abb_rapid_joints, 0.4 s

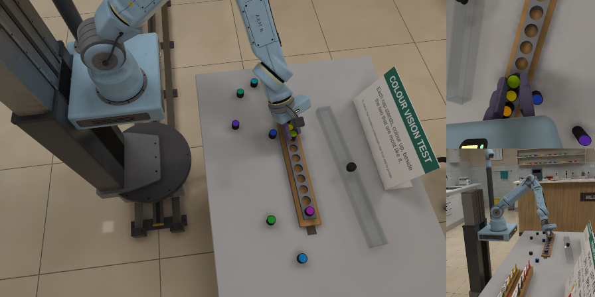R joints -10 48 -45 113 -108 -9 -19, 546 -278 56, 26 -52 -82, -90 -44 0, 22. Torso joints 523. Base. Camera 320 -659 837, 4 42 -91, 99 -13 -2
MoveAbsJ [-9.9,47.8,-45.5,112.7,-108.3,-8.8,-18.6], vmax, fine, tool0;
g_MoveTo 21.5;
Set_torso [522.9];
Set_base [0.0,0.0,0.0];

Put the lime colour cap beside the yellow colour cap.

MoveAbsJ [-7.4,47.6,-41.4,113.0,-107.4,-5.2,-21.7], vmax, fine, tool0;
g_MoveTo 0.0;
Set_base [0.0,0.2,0.0];
